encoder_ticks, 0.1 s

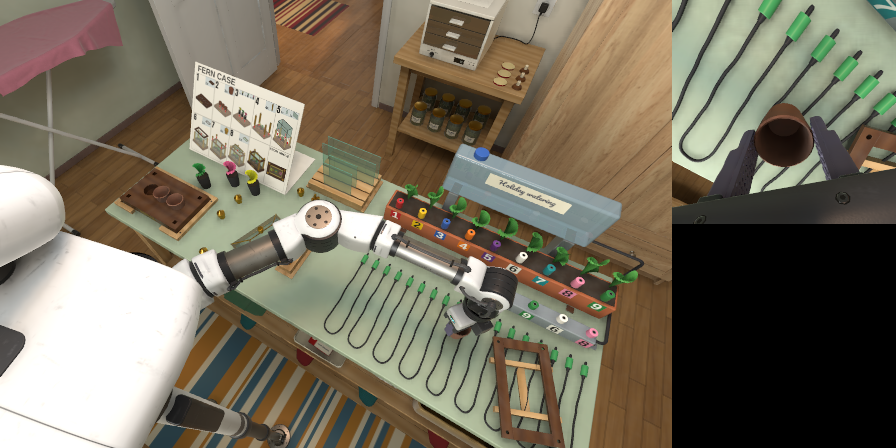R joints 39 96 95 61 -98 -88 42, 464 -616 83, 0 0 -100, 61 -79 0, 50. Torso joints 615. Base. Camera 118 -395 916, 54 15 -83, 29 -96 1
2497,3143,3131,2744,932,1044,2529,50,615,0,0,2048

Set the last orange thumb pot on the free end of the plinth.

2412,3184,3118,2863,899,1029,2478,46,615,0,0,2048
